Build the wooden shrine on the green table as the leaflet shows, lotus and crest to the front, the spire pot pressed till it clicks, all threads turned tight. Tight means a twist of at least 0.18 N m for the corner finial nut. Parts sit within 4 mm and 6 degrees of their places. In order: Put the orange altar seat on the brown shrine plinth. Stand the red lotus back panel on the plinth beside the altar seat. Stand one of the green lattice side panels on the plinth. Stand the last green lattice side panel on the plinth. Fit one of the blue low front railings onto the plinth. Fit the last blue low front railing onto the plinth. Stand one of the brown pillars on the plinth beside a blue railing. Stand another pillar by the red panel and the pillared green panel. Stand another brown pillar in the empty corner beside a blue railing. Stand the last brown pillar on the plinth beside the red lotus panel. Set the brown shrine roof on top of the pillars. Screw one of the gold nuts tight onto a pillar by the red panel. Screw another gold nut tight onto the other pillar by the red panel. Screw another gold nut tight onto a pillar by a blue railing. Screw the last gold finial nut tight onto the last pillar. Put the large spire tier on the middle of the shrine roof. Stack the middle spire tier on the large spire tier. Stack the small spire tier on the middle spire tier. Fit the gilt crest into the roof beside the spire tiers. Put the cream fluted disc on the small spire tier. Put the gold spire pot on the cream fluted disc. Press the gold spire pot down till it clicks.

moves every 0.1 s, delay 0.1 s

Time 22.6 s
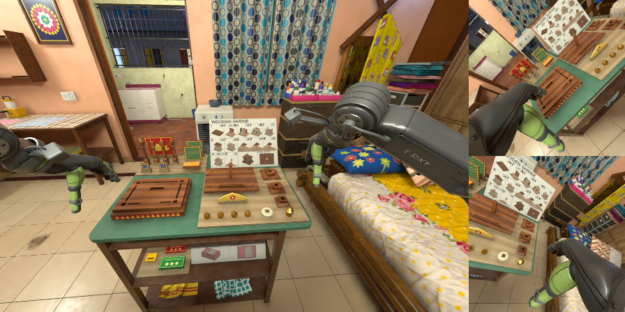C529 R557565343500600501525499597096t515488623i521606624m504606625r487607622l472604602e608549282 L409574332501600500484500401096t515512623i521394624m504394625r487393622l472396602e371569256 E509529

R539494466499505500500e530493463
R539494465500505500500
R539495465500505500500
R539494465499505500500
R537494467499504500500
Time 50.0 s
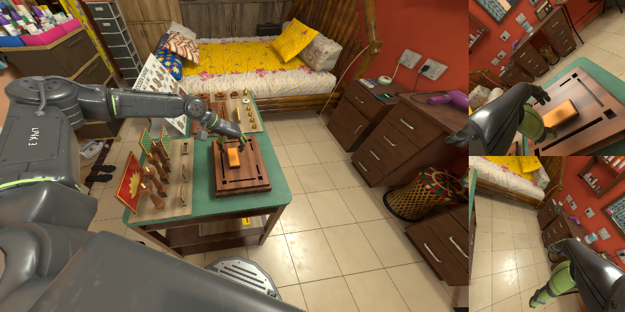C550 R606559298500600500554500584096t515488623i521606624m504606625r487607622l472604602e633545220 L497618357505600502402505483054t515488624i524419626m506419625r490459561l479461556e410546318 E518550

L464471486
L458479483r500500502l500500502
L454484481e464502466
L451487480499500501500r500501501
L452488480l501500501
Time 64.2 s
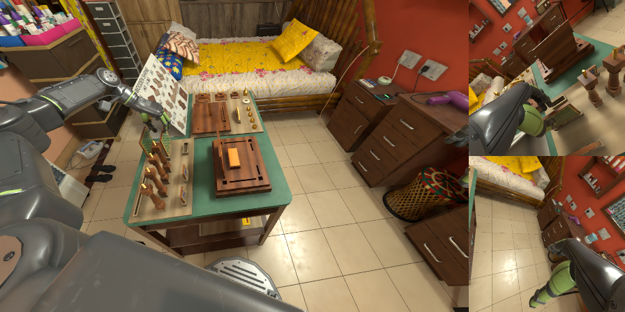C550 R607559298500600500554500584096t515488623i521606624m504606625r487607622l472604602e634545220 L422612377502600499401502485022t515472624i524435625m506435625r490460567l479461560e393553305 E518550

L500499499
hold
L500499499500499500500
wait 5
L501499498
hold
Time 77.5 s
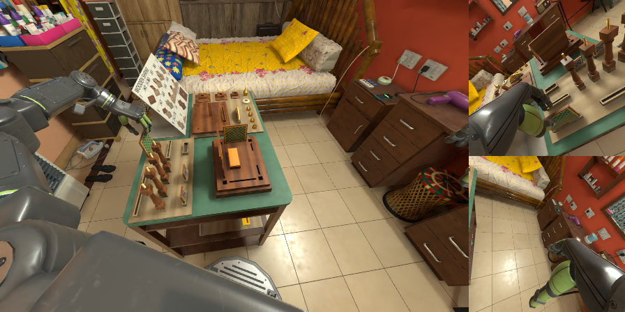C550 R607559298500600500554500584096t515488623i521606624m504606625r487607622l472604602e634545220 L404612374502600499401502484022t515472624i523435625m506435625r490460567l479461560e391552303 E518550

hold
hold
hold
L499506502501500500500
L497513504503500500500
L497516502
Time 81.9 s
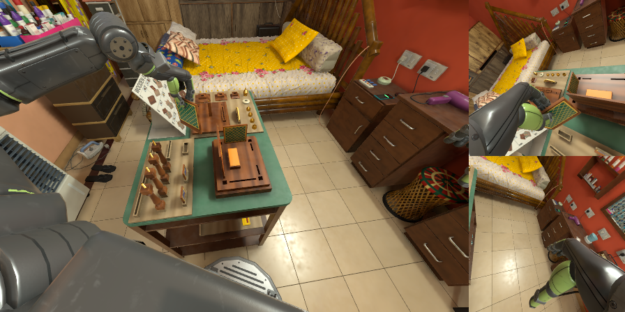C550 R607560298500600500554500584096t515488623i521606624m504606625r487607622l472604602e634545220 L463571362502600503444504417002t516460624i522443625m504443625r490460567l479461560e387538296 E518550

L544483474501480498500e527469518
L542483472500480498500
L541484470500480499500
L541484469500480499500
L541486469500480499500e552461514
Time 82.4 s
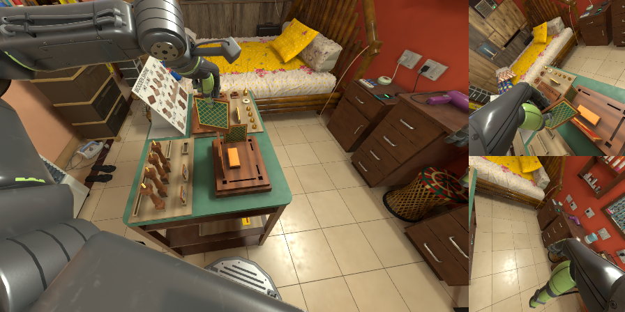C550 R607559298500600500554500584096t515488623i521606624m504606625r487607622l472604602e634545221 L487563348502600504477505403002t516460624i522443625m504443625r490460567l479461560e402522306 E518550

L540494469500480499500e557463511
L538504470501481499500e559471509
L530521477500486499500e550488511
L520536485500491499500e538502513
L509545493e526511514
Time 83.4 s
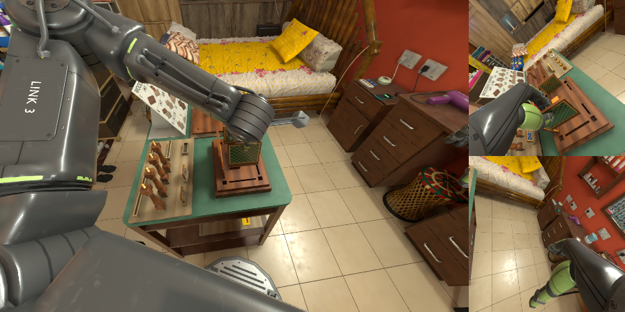C550 R606560298500600500554500584096t515488623i521606624m504606625r487607622l472604602e633545220 L508590333501600504512504401002t516460624i522443625m504443625r490460567l479461560e440517321 E518550

L499524499
L499517499
L499510500
L498504500
hold
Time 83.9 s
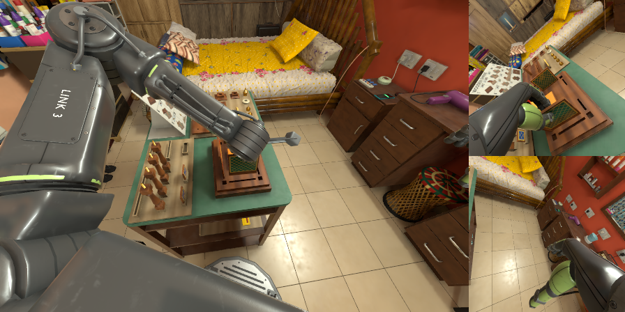C550 R606560298500600500554500584096t515488623i521606624m504606625r487607622l472604602e633545220 L508603333501600504512504401002t516460624i522443625m504443625r490460567l479461560e444523324 E518550

L499499499
hold
hold
hold
hold
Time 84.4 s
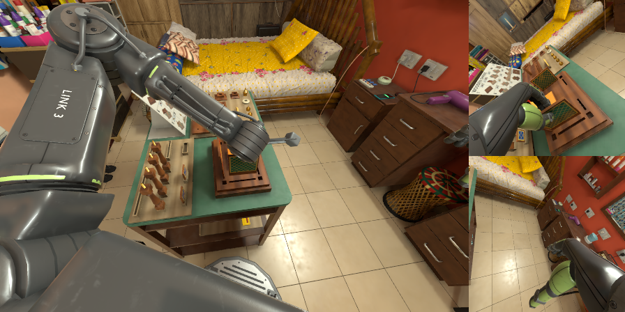C550 R606560298500600500554500584096t515488623i521606624m504606625r487607622l472604602e633545220 L508603333501600504512504401002t516460624i522443625m504443625r490460567l479461560e444523324 E518550

L498499500
L497499500
hold
hold
hold
L499503495500499500500
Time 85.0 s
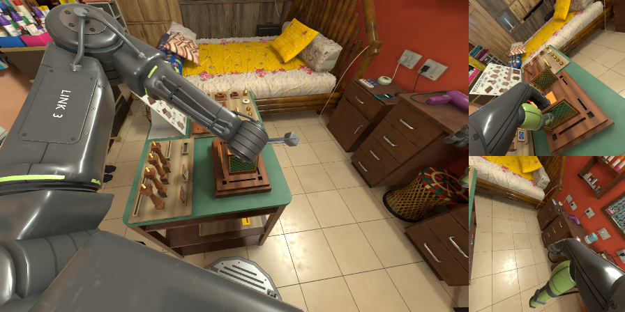C550 R606560298500600500554500584096t515488623i521606624m504606625r487607622l472604602e633545220 L508603333501600504512504401002t516460624i522443625m504443625r490460567l479461560e444523324 E518550

L500507491500498500500
L500509492499498500500
L499509496
L498508499
L499508499
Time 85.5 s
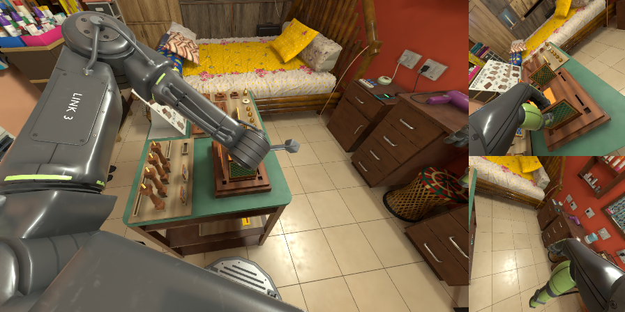C550 R606560298500600500554500584096t515488623i521606624m504606625r487607622l472604602e633545220 L508607331501600504514503401002t516460624i522443625m504443625r490460567l479461560e446526325 E518550

L499508499
L499508499
L499505499
hold
hold
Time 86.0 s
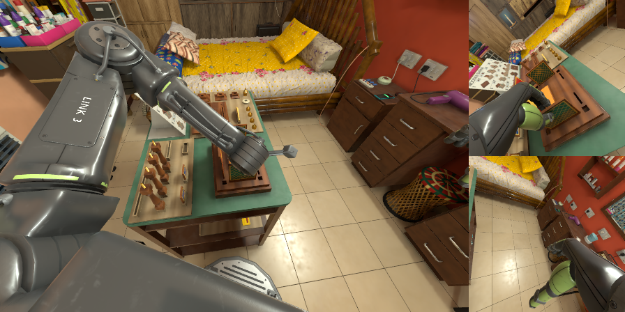C550 R606560298500600500554500584096t515488623i521606624m504606625r487607622l472604602e633545220 L508611330501600504514503401002t516460624i522443625m504443625r490460567l479461560e448529326 E518550

hold
L499502499
L499505499e504501500
L499507500
L499506500
L499504499
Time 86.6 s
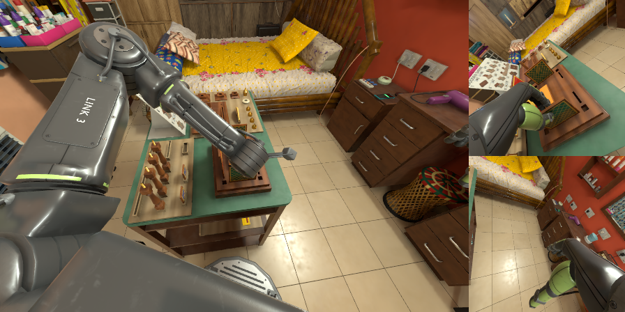C550 R606559298500600500554500584096t515488623i521606624m504606625r487607622l472604602e633545220 L508614331501600504514503401002t516460624i522443625m504443625r490460567l479461560e449529326 E518550

hold
hold
Lt499498499i500503499m500502499
L499499500t499500500i500501500m500501500
L499498500t500502500i500498500m500498500
L498496499t500503500i499495500m500495500
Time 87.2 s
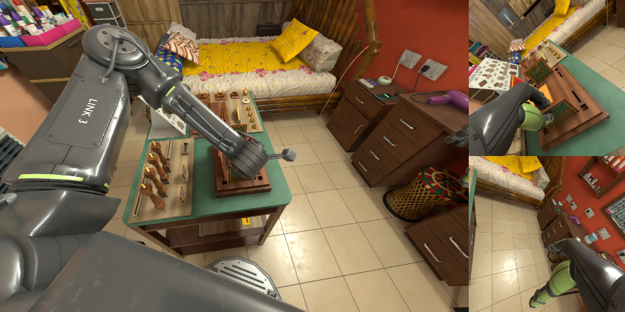C550 R606559298500600500554500584096t515488623i521606624m504606625r487607622l472604602e633545220 L508614331500600504514503401004t516461624i522443626m504443625r490460567l479461560e449530327 E518550

L498488499t500510500i500491500m500490500
L498479500i501493500m501493501
L497469500500501500500i502496500m501497501
L494463501500504500500m501500500e481476490
L484463503499511501500
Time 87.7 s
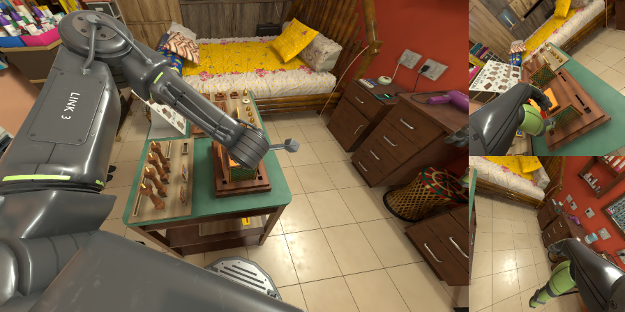C550 R606559298500600500554500584096t515488623i521606624m504606625r487607622l472604602e633545220 L508604331501600504513503401022t515471624i523435625m505434625r490460567l479461560e446525325 E518550

L474467504498518502500m501500500
L466480505498524502500
L462493506497527502500
L460502506497529502500
L461505505497529502500
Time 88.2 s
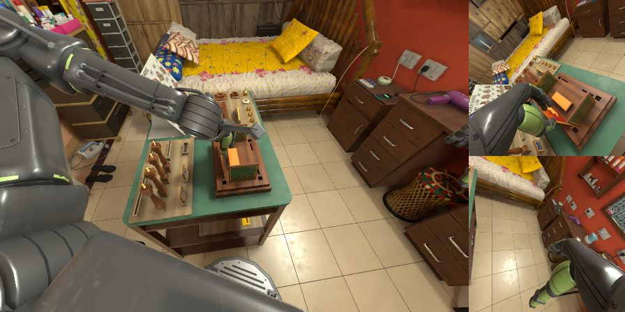C550 R606560298500600500554500584096t515488623i521606624m504606625r487607622l472604602e634545221 L493593334499600500474500404022t515472625i523434625m506435625r490460567l479461560e416521316 E518550

L463507505497529502500
L463507505497529502500e450536463
L462507506498529503500
L461507506498530503500
L462508506497530502500
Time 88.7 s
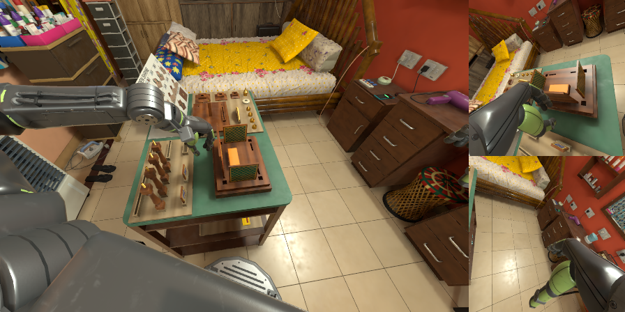C550 R607559298500600500554500584096t515488623i521606624m504606625r487607622l472604602e634545221 L472597337496600497428495431022t515472625i523434625m506435625r490460567l479461560e387538297 E518550

L463512505497529502500
L465519505497528502500
L468526504498526502500
L475533502498521502500
L483536501499515501500
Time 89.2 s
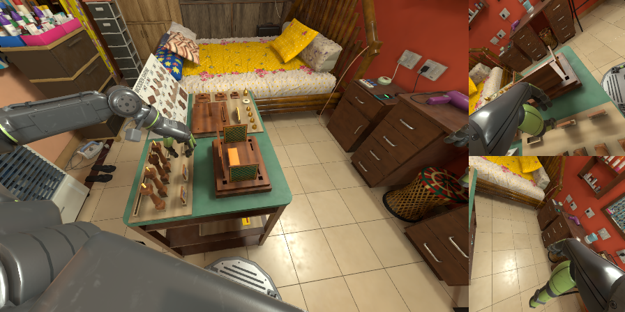C550 R607559298500600500554500584096t515488623i521606624m504606625r487607622l472604602e634545221 L454607340492600496404491473022t515472625i523434625m506435625r490460567l479461560e380548287 E518550

L491535500499508501500
L496532499500504500500e502507506
L499525499
L500518498
L500509499
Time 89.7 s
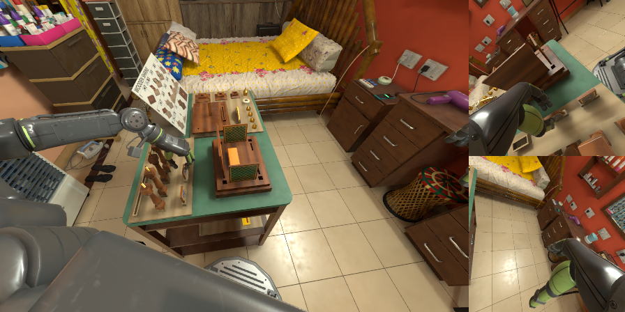C550 R607559298500600500554500584096t515488623i521606624m504606625r487607622l472604602e634545221 L450624340491600496402490484022t515472625i523434625m506435625r490460567l479461560e381550290 E518550

L500504499
hold
hold
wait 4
L501499499
hold
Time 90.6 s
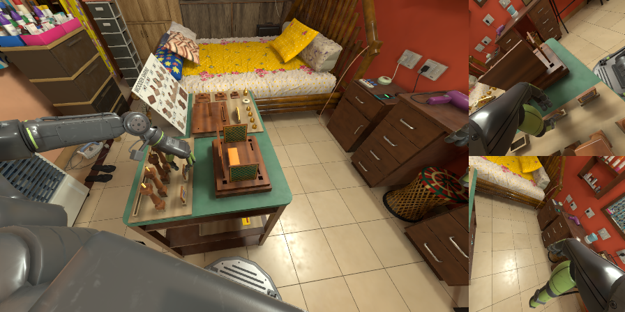C550 R607559298500600500554500584096t515488623i521606624m504606625r487607622l472604602e634544221 L450626340491600496402490484022t515472625i523434625m506435625r490460567l479461560e382550290 E518550

hold
hold
L499491502
L498484505501501500500
L499491504
L500503502501500500500
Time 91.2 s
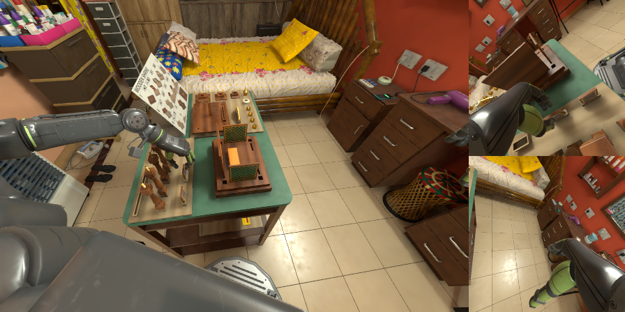C550 R607559298500600500554500584096t515488623i521606624m504606625r487607622l472604602e634544221 L450624340491600496402490484022t515472625i523434625m506435625r490460567l479461560e381550290 E518550

L500507500
L500504500
hold
hold
hold
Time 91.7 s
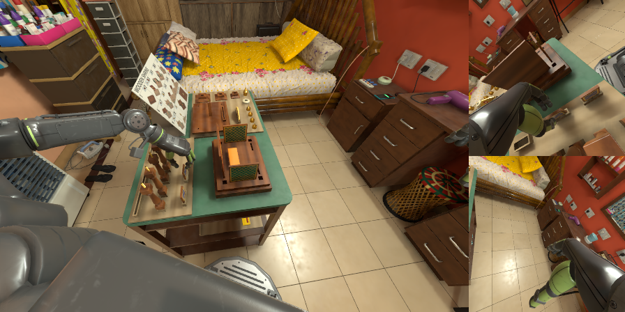C550 R607559298500600500554500584096t515488623i521606624m504606625r487607622l472604602e634544221 L450625342491600498402491484022t515472625i523434625m506435625r490460567l479461560e382550291 E518550

L499508499501501499500
L499517499
L500519499500501500500
L501515500
L501509499
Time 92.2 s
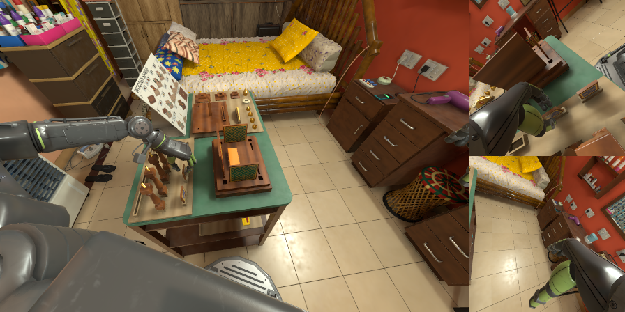C550 R607559298500600500554500584096t515488623i521606624m504606625r487607622l472604602e634544221 L450631342491600498402491485022t515472625i523434625m506435625r490460567l479461560e383551292 E518550

hold
hold
hold
Lt500493500i498503500m498504500
Li499503500m498505500
Lt500492500i499503500m498505499
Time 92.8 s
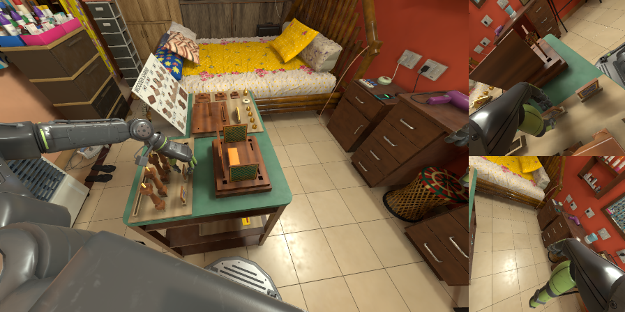C550 R607559298500600500554500584096t515488623i521606624m504606625r487607622l472604602e634544221 L450633342491600498402491485021t515471625i523435625m506435625r490460567l479461560e383552293 E518550

Lt501491499i500503500m499506499
Lt501492499i500504500m500506499
Li500504500m500505499
Lt501493498i499505499m500506497
Lt500491497i499506499m500507497
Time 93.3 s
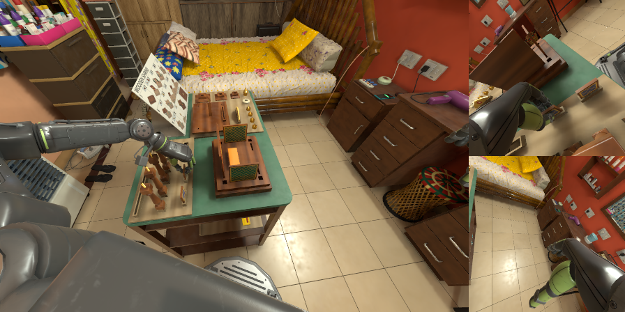C550 R607559298500600500554500584096t515488623i521606624m504606625r487607622l472604602e634544221 L450633342491600498402491485004t516461624i522441626m504443625r490460567l479461560e383552293 E518550

Lt500490497i499506498
Lt500489496i499507497
Lt500488495
Lt500486495
L500497500
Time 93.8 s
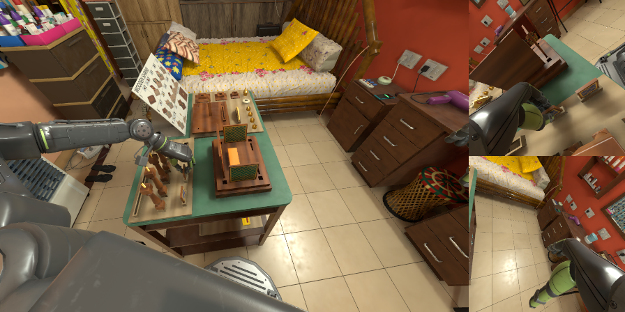C550 R607559298500600500554500584096t515488623i521606624m504606625r487607622l472604602e634544221 L450633342491600498401491485002t516460624i521443625m504444624r490460567l479461560e383552293 E518550

L500488500
L499477499
L499467499
L499462499
L499457500
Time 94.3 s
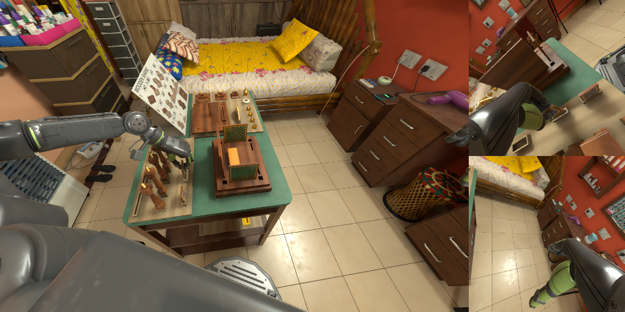C550 R607559298500600500554500584096t515488623i521606624m504606625r487607622l472604602e634544221 L450624342491600498401491485001t516459624i521443625m503444625r490460567l479461560e382551290 E518550

L500455500
L500454500
L501454501
L505454503
L512455506500500500500
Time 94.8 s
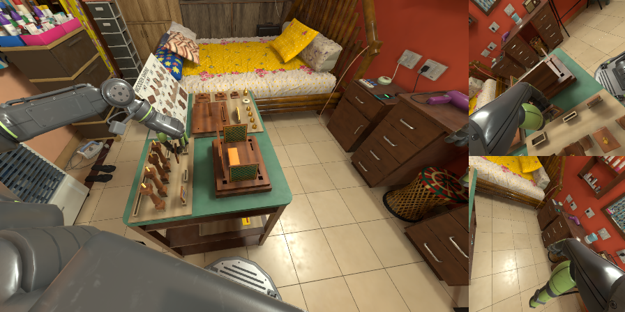C550 R607559298500600500554500584096t515488623i521606624m504606625r487607622l472604602e634544221 L450601342492600499401492486001t516459624i521443625m503444625r490460567l479461560e380549287 E518550

L523462512e514481521
L534471517500500499500e521476528
L542483521500501499500e527479533
L546492523501501498500e532484535
L548498524501501498500
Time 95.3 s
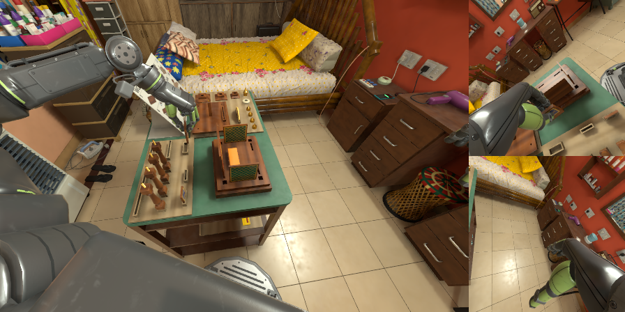C550 R607559298500600500554500584096t515488623i521606624m504606625r487607622l472604602e634545221 L464584349493600498401493487001t516459624i521442625m503444625r490460567l479461560e389540299 E518550

L547500523501501498500
L548501523501501498500
L548501523501501497500
L547501524e544495525
L547501524501501498500e546497522
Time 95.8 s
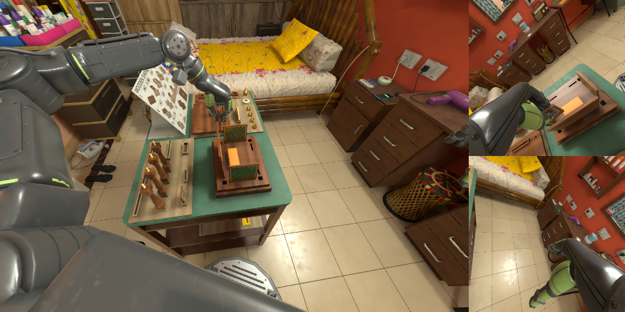C550 R606559298500600500554500584096t515488623i521606624m504606625r487607622l472604602e634545220 L490584363497600499401496489001t516459624i521442625m503444625r490460567l479461560e409535316 E518550

L546506523502501498500e545503519
L544514521502501497500e543511517
L535524518e536516513
L526535513e530519510
L515542508501500499500e519523507
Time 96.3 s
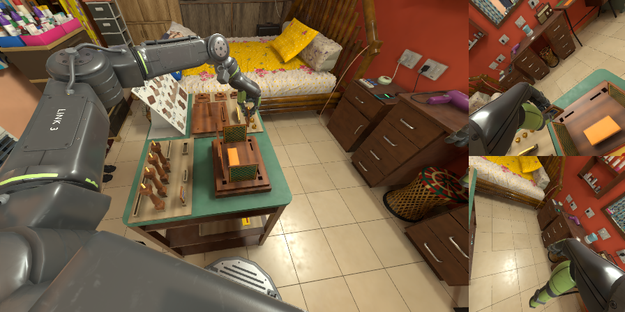C550 R606559298500600500554500584096t515488623i521606624m504606625r487607622l472604602e633544220 L512588374500600500400500490001t516459624i521442625m503444625r490460567l479461560e432538326 E518550

L507543504e511526505
L501539501e507522504
L499533499500500499500e504518502
L499525499e503514501
L499517499
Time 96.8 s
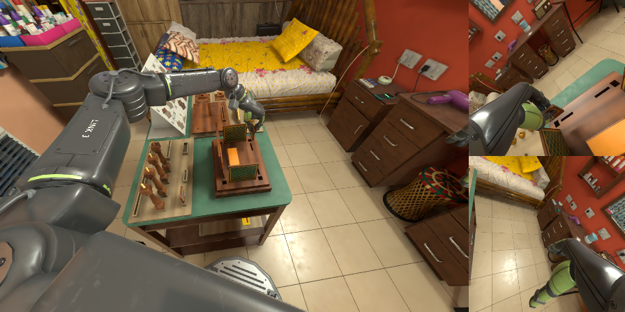C550 R606559297500600500554500584096t515488623i521606624m504606625r487607622l472604602e633545220 L518610377500600500401500490001t516459624i521442625m503444625r490460567l479461560e439549329 E518550

L499509499
L499505499
hold
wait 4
L498499499
hold
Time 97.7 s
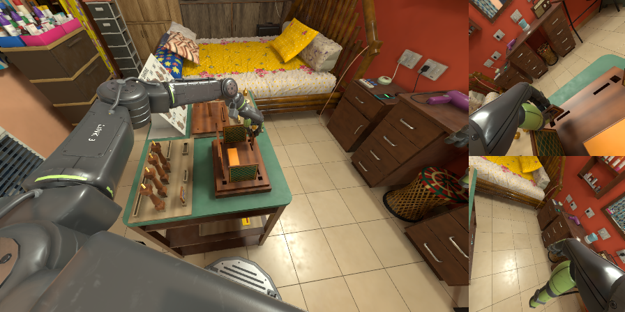C550 R606560298500600500554500584096t515488623i521606624m504606625r487607622l472604602e633545220 L518617377501600500401501490001t516459624i521442625m503444625r490460567l479461560e439552329 E518550

hold
hold
L500504497501502501500
L501510494501503501500
L501512494
L500510498500501500500
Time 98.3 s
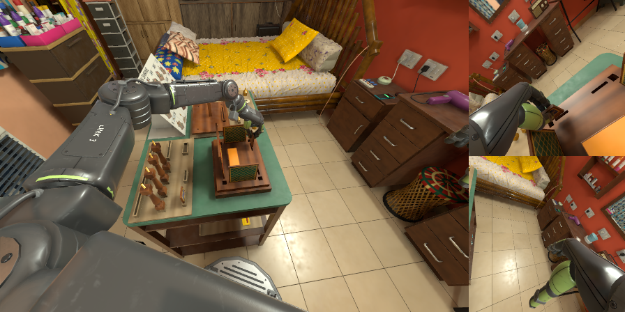C550 R606560298500600500554500584096t515488623i521606624m504606625r487607622l472604602e633545220 L518620376500600501400500492001t516459624i521442625m503444625r490460567l479461560e440553329 E518550

L500509499
L499509499
hold
hold
L499499499
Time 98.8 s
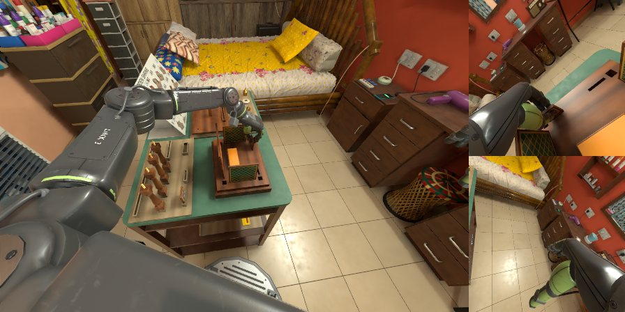C550 R606560298500600500554500584096t515488623i521606624m504606625r487607622l472604602e633545220 L519625376500600501400500493001t516459624i521442625m503444625r490460567l479461560e440557329 E518550

hold
hold
L499502499
L499505499
L499507499
L499507499
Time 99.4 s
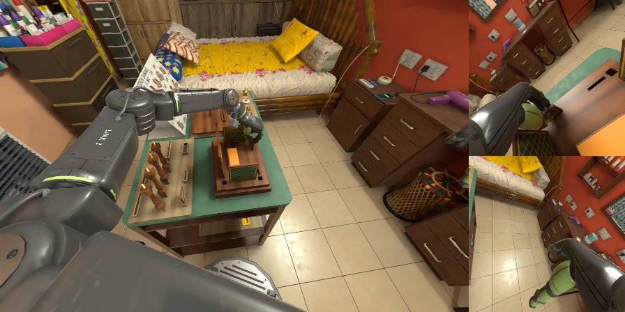C550 R606560298500600500554500584096t515488623i521606624m504606625r487607622l472604602e633545220 L519626376500600501400500493001t516459624i521442625m503444625r490460567l479461560e440557329 E518550

L499504499
hold
L499500499
hold
Lt499498499i500505498m500504498
L499499499t500499500i500502500m500502500
Lt500501500i500499500m500499500
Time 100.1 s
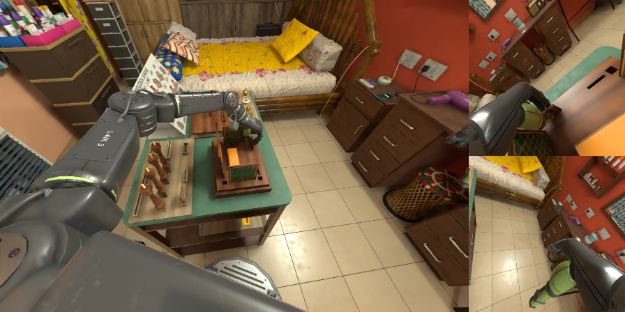C550 R606560298500600500554500584096t515488623i521606624m504606625r487607622l472604602e633545220 L519628376500600501400500493001t516459624i521442625m503444625r490460567l479461560e441559329 E518550

L499498499t500502499i500496500m500496500
L499496499t500504499i499494500m499494500
L498488500t500511499i501490500m501491500
L498479500t500509501i502494501m502494501e497487500
L498470500i503499501e496480500
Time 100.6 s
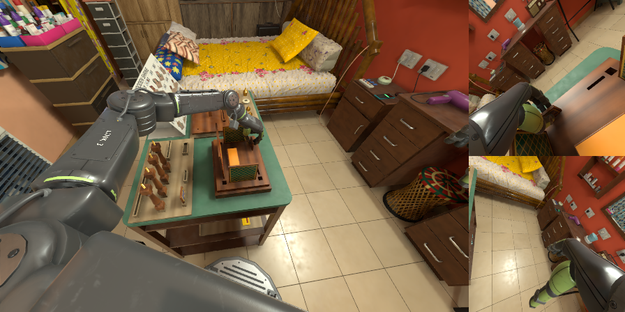C550 R606560298500600500554500584096t515488623i521606624m504606625r487607622l472604602e633545220 L519627376499600501400499493010t515464624i520438625m503439625r490460567l479461560e440558329 E518550

L498464499m502500500
L497459499i501501500m501500500
L496457498m501500500
L490457494500499501500
L484459487e481475494
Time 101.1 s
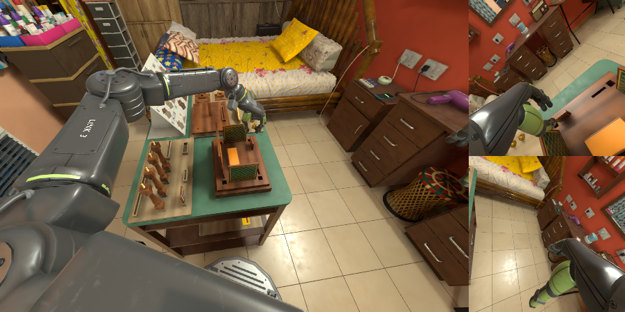C550 R606559298500600500554500584096t515488623i521606624m504606625r487607622l472604602e633544220 L518607376500600501400500493022t515472625i523435626m506435625r490460567l479461560e437547328 E518550

L475467479500499502500e471475490
L468477472499499502500e465480487
L463488468499499503500
L461496465499498503500
L460500464499498503500
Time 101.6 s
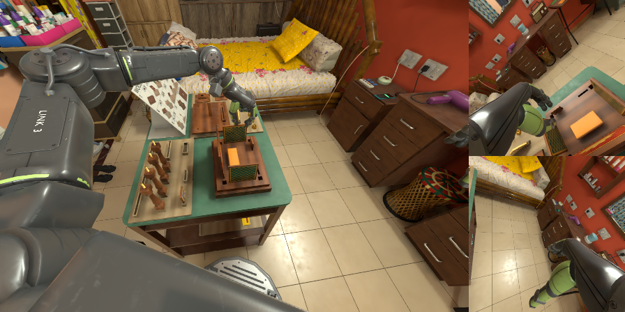C550 R606559298500600500554500584096t515488623i521606624m504606625r487607622l472604602e633545220 L505592364496600501400496491022t515472625i523434626m506435625r490460567l479461560e421536322 E518550

L460501464499498503500
L461501465498499503500e462500475
L461501464498499503500e464502473
L461500464499498503500e464507470
L461501464499498503500e466511468
